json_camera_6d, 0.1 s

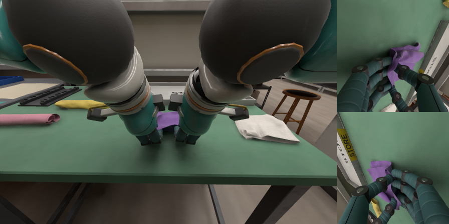R 34 38 301, -11 41 91, -9 90 -42, 0, tips 0 -7 144, 12 6 145, -12 4 146. L -35 39 301, 12 41 90, -10 -90 42, 0, tips 0 6 144, 12 -8 145, -12 -9 146. Base. Head 0 29. Camera 206, 0 -88 -48
{"right": {"position": [0.034, 0.038, 0.301], "rotation": [0.990, 0.125, 0.063, -0.088, 0.904, -0.419], "gripper": 0.000, "thumb": [0.000, -0.007, 0.144], "index": [0.012, 0.006, 0.145], "middle": [-0.012, 0.004, 0.146]}, "left": {"position": [-0.035, 0.039, 0.301], "rotation": [-0.988, 0.138, 0.066, -0.097, -0.900, 0.424], "gripper": 0.000, "thumb": [0.000, 0.006, 0.144], "index": [0.012, -0.008, 0.145], "middle": [-0.012, -0.009, 0.146]}, "base": [0.000, 0.000, 0.000], "head": [-0.001, 0.499]}

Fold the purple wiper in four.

{"right": {"position": [0.034, 0.037, 0.301], "rotation": [0.990, 0.125, 0.061, -0.088, 0.903, -0.420], "gripper": 0.010, "thumb": [0.000, -0.017, 0.145], "index": [0.012, 0.017, 0.146], "middle": [-0.012, 0.016, 0.146]}, "left": {"position": [-0.035, 0.038, 0.301], "rotation": [-0.988, 0.139, 0.064, -0.099, -0.901, 0.422], "gripper": 0.014, "thumb": [0.000, 0.019, 0.145], "index": [0.012, -0.019, 0.146], "middle": [-0.012, -0.019, 0.146]}, "base": [0.000, 0.000, 0.000], "head": [0.000, 0.496]}
